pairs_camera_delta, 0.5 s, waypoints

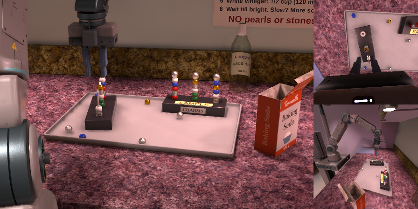R -152 -82 1130, 2 92 38, 99 3 -11, 28. Base. Camera 494, -1 -92 -39

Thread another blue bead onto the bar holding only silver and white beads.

position x=-18 y=-23 z=+120 rotation rx=+0.3 ry=+4.7 rz=+1.9 | base forward=+0 left=+0 turn_left=+0.0
